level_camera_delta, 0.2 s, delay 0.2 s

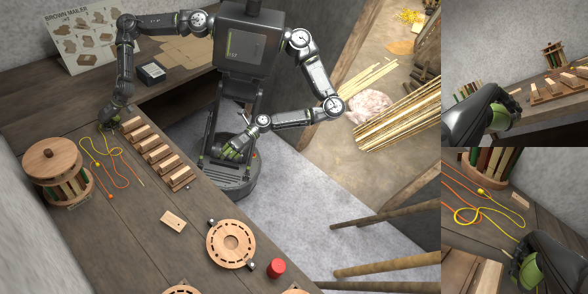R -416 1006 878, 0 100 0, -86 0 -51, 0, tips 18 37 106, 19 52 107, 7 44 72, -10 40 63, -21 39 57. L 92 927 701, -56 78 -29, 44 57 69, 0, tips 16 -41 124, 24 -50 125, 6 -50 125, -10 -41 60, -22 -40 55. Base. Camera 1001, 7 77 63, 100 -9 0

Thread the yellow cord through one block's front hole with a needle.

R500488500500500500500t501511494i502491495m500500495r500500495l501501497 L500500500t500498499i500502499m500501499l500500500 B500500500
